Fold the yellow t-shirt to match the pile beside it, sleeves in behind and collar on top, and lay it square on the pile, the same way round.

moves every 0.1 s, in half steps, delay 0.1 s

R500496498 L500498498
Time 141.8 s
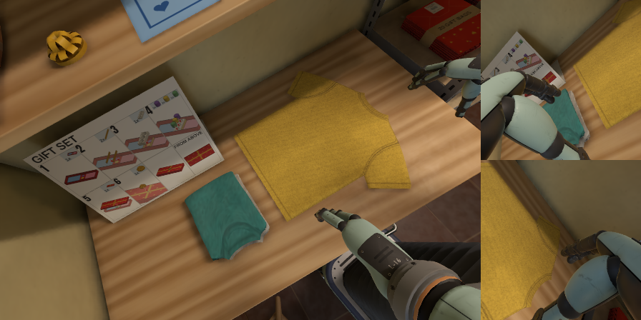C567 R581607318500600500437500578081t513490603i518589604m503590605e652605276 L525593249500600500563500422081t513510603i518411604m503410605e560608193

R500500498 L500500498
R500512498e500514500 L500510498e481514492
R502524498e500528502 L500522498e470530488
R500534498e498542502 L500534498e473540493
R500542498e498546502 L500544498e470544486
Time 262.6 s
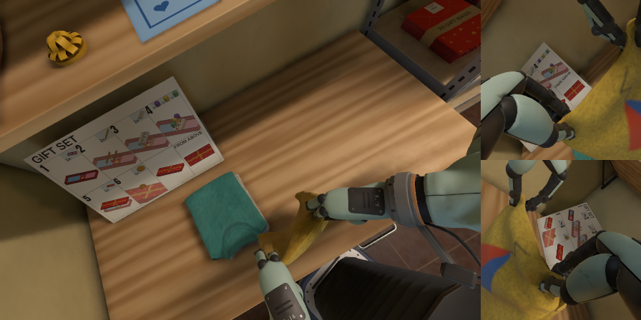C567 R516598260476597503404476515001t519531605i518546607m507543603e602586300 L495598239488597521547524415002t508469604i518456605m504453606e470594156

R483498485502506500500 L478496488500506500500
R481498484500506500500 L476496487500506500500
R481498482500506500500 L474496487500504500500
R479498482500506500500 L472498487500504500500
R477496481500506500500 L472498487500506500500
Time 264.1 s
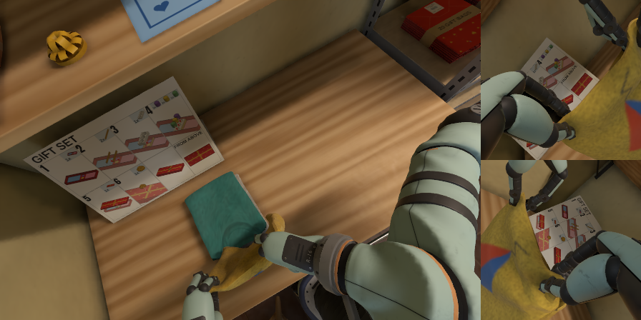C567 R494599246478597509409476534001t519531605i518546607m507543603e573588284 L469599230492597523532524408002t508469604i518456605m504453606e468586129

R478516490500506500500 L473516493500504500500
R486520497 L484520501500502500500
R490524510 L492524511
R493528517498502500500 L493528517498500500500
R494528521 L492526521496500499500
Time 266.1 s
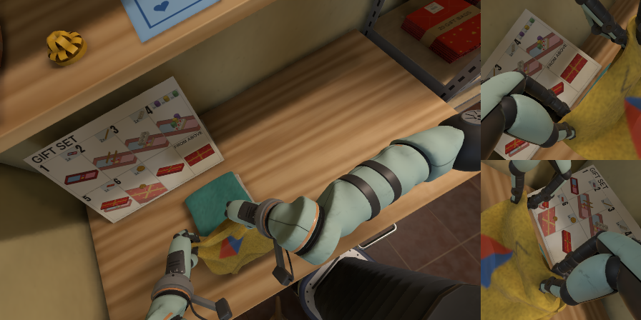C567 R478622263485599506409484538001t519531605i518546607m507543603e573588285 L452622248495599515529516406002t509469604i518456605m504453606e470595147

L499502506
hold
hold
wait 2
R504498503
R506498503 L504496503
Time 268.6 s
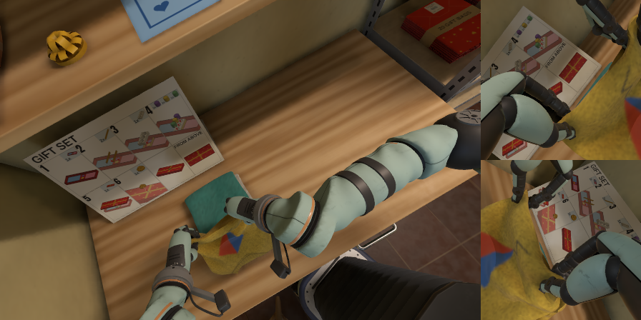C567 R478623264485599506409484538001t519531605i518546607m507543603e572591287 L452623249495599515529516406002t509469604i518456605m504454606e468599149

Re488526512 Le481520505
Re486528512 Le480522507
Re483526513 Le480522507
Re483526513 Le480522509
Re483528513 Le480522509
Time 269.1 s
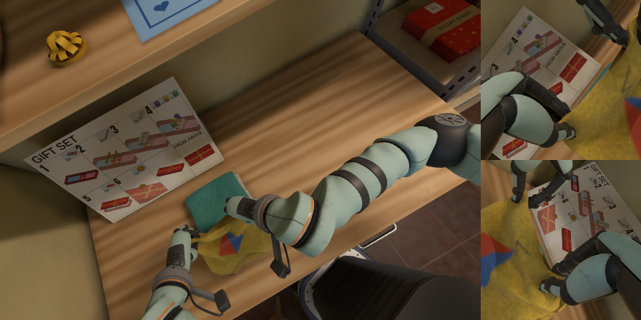C567 R478623264485599506409484538001t519531605i518546607m507543603e568599291 L452623249495599515529516406002t509469604i518456605m504454606e463605150

Re481528513 Le478520508
Re481526513 Le478520510
Re482524511 Le480520509
R504498501e484520509 Le484516509
R504498499e486516508 L502496498e486514508
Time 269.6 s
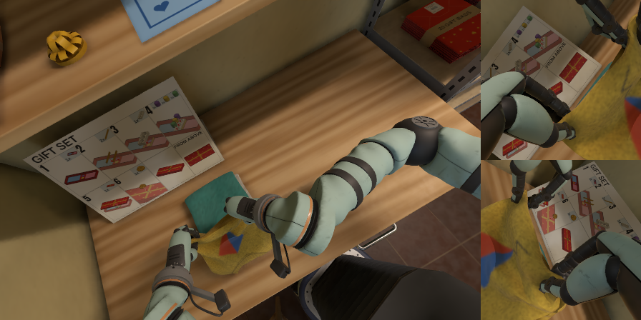C567 R478623264485599506409484537001t519531605i518546607m507543603e564606294 L452622249495599515529516406002t509469604i518456605m504454606e457610152

Re489514504 L504498499e491510506
Re491510502 L504498501e493508507
R502500500 Le497506506
R502500500
R504498499498500500500
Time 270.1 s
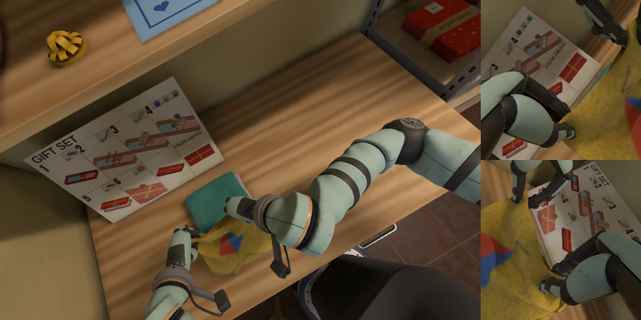C567 R477623264485599507409484538001t519531605i518546607m507543603e562608295 L452623249495599515529516406002t509469604i518456605m504453606e455612153

R504498499
hold
hold
hold
R501500504500502498500 L499502504
R498502510 L497504507
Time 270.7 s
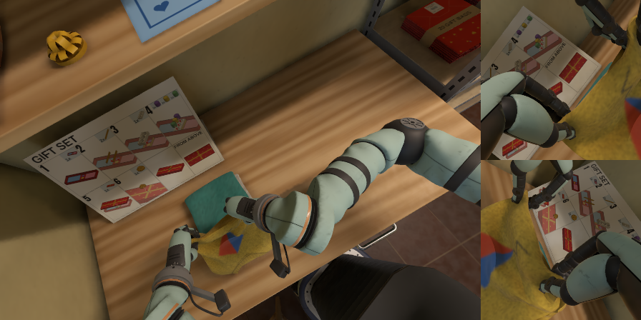C567 R478623264486599506409484538001t519531605i518546607m507543603e562608295 L452623249495599515529516406002t509469604i518456605m504453606e455612153

R495506513500502498500 L494506511498500500500
R495508517 L495506515
R495508517498500498500 L493506517498500500500
R493508517 L493508517498500500500
R492508519 L493508517498500500500
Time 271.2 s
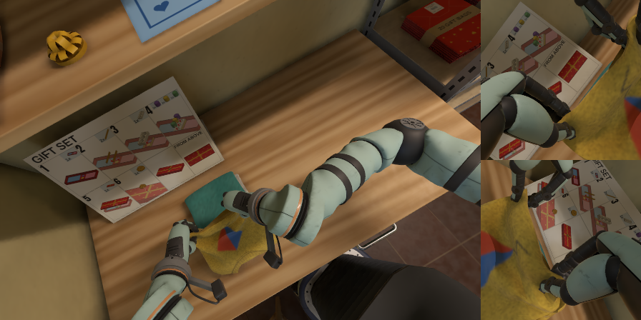C567 R475626269488599505409487539001t519531605i518546607m507543603e562608295 L449626254496599513529514405002t509469604i518456605m504454606e456613157

R492508519500500498500 L491508517498500500500
R492508519498500498500 L491508517498500500500
R493506517 L493508517498500500500
R495506517500500498500 L493506517498500502500
R495506515500500498500 L493504515498500502500
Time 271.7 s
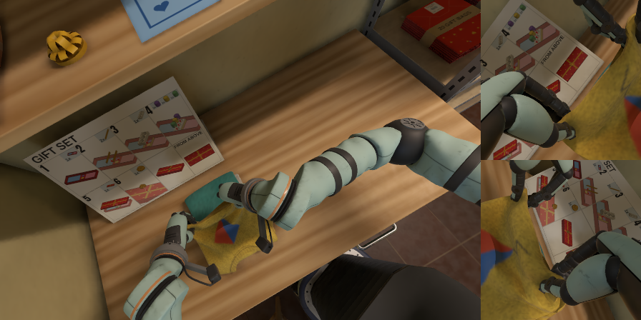C567 R472628273490599505408489539001t519531605i518546607m507543603e562609295 L447628258497599511529512405002t509469604i518456605m504454606e456613163

R495506513 L496504511498500500500
R496504509 L496504509
R499500506
hold
hold
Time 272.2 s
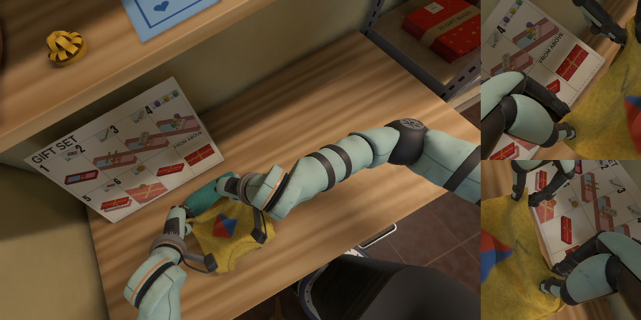C567 R471630276490599505408489539001t519531605i518546607m507543603e562609295 L445630261497599510529511405002t509469604i518456605m504454606e457613165

hold
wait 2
R501502504498498498500 L499500504498498500500
R498506510 L496502509
R495508513499500496500 L494504513498500500500
R494508513499500496500 L494508513496500499500
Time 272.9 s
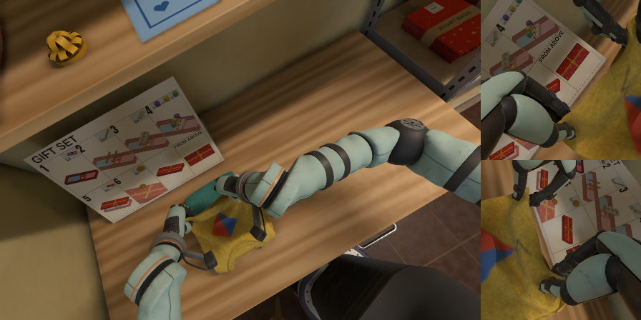C567 R470631278492600504408491538001t519531605i518546607m507543603e562609295 L444631262497600509530510405002t509469604i518456605m504454606e457613167

R493508515498500498500 L493510515496500499500
R493510517498500498500 L491510517496500499500
R493512517499500496500 L491510517
R492512519499500496500 L491510517496500499500
R492510519 L491510517
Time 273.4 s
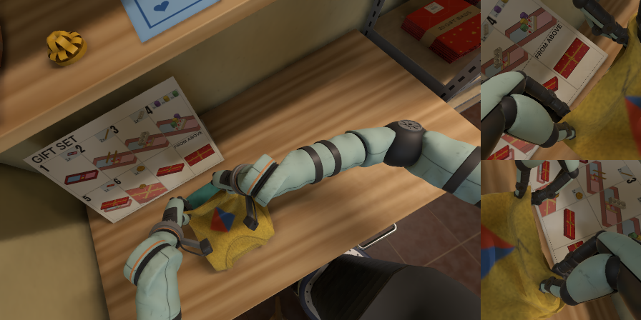C567 R467635283496600502407496538001t519531605i518546607m507543603e561608294 L441635267499600505530505405002t509469604i518456605m504454606e458613173

R493510517498502498500 L491510517496500501500
R493510515499502496500 L493510517
R493508515 L493508515498502500500
R494508513500500498500 L494506511498502500500
R496506511 L496504509498500500500
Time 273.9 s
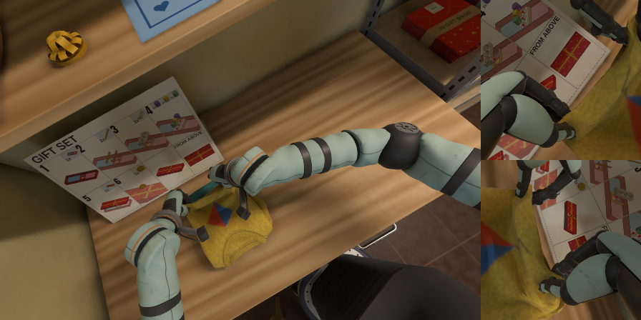C567 R464638286498600501408498538001t519531605i518546607m507543603e559608292 L438638272499600502529502404002t509469604i518456605m504454606e459612179

hold
R504498501500500500500 L502496500
hold
hold
R501500504 L500502502498500500500
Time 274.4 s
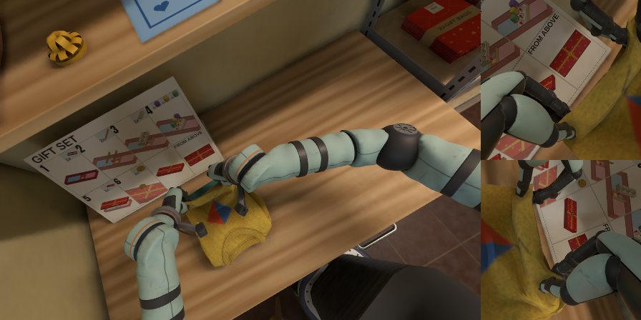C567 R464639288499600501408499538001t519531605i518546607m507543603e558608292 L438639273499600502530502405002t509469604i518456605m504454606e460612179

R499506506498502498500 L497508506496500499500
R497510507499502496500 L497510507496500499500
R496510509499500496500 L497510507496500499500
R496512509499500496500 L496512509494500499500
R496512511499500496500 L496514509494500499500t510458474
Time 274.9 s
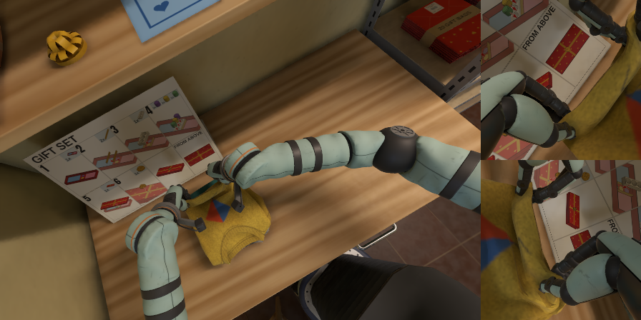C567 R462643290503600499408503539001t519531605i518546607m507543603e556607290 L436643275501600497530497405002t509469604i518456605m504454606e461612184

R496512511499500496500 L496512509494500499500
R496512509497500495500 L496510509496500499500
R499510508 L497510507496500499500
R499508506498500498500 L497506506m501517490
hold
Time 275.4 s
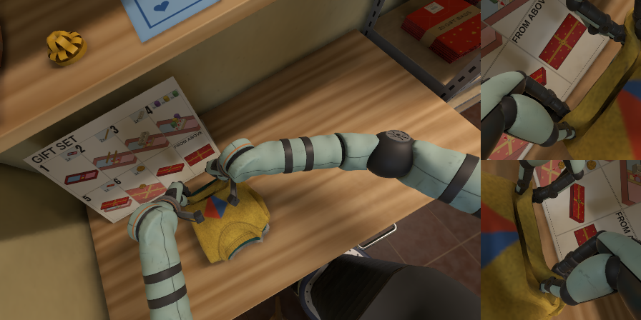C567 R460647293506600497408507539001t519531605i518546607m507543603e554607287 L435647278502600494530493405002t509469605i518456605m503454606e463611189

L502498498
L502498498
hold
Rt500539476i496469482m497491495 Lt510459475m501517491
R502498502t498529485i498479489m497496497 L502496500t507470485i499516491m501509494
R500498502t495504497i499499497m498509501 L500496502t505495497i500496498m500494498
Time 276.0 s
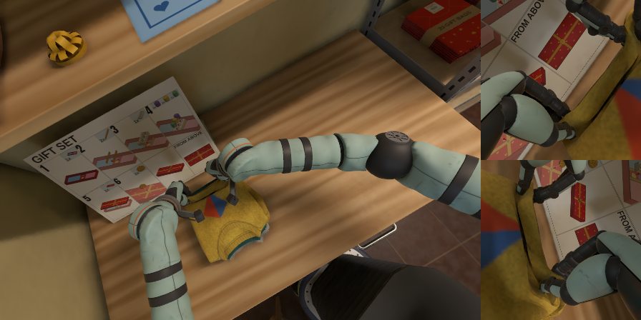C567 R460647293506600497408507539001t519531605i518546607m504543603e554606287 L435647278502600494530493405002t509470605i518456605m504454606e463611189

R500498502t494486500i500516499m500519502 L500496502t504514500i500482500m500484499
R500498502t494482500i500520499m500520502 L502498502t504517500i501481500m499484499
R498496500t495480500i500518498m500515501 L501498504t503520500i500482500m500486500
R498496500t497485499i500508499m500506500 L501496504t501510500i500492500m500494500
R500496500t498490499i500500499m500501500 Lt500503500i500499500
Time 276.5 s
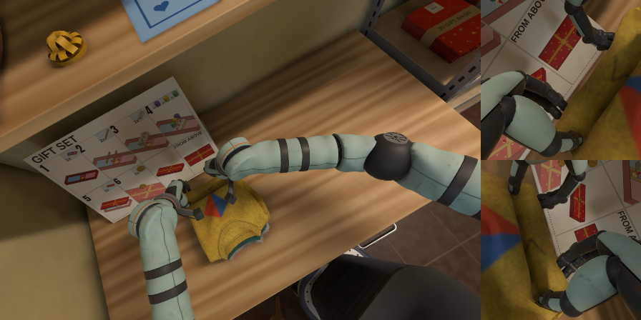C567 R459647293506600497408507539037t513515604i518565605m503564605e552606286 L434647279502600494530493405037t513485604i518435605m503436605e464610191

R500496500i500498501m500499500 L504494503t499499500m500501500
R500496500t500501500i500499501 L501496504
R500496500t502518499i500493500m500495499
R500496500t503532493i500484496m500491497 L504496503
R500496500t504538488i500479494m500488496 L502496502
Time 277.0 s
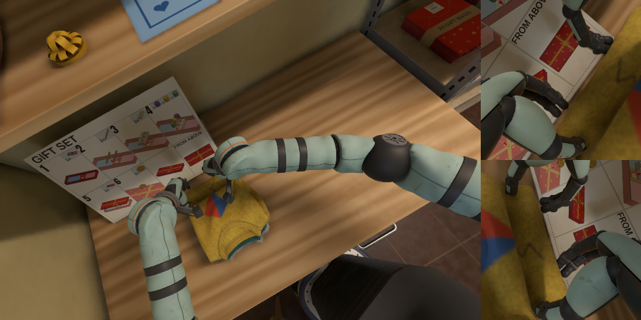C567 R458647294506600497408507539024t513522603i518559605m504560604e551605285 L434647280502600494530493405037t513485604i518436605m504436605e464609192

R500496500t502524492i500485496m500491498 L502496500
Rt500505500i500496500m500495500
Rt500497502i499499500m500498501
Rt500495503i499499501
Rt499495503i500500501m500499501
Rt499495503i500501501
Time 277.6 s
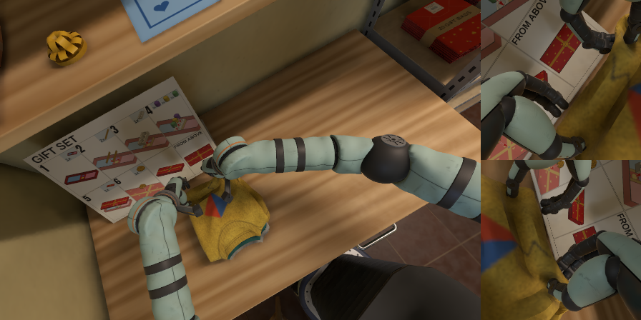C567 R457647294506600497408507539007t514533602i517552604m503552604e551605285 L434647280502600494530493405037t513485604i518436605m504436605e464609192

Rm500499501
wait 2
Rt500499500m500499500
Rt500496501i500502501m500502501
Rt500487501i500510501m500510501
Rt500479501i500517501m500518501
Rt500479500i500518500m500518500
Rm500513500
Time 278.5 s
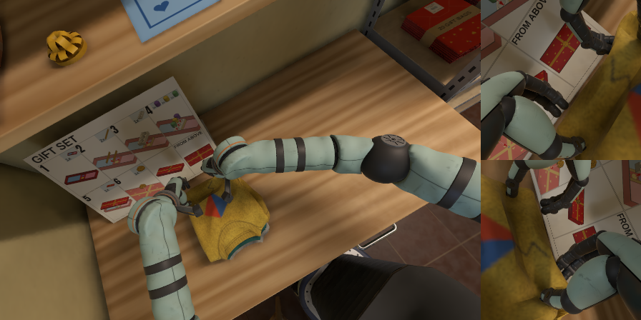C567 R457647294506600497408507539034t513517605i517564606m503563606e551605285 L434647280502600494530493405037t513485604i518436605m504436605e464609192

hold
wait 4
Rt499499501
hold
Rt499499501
hold
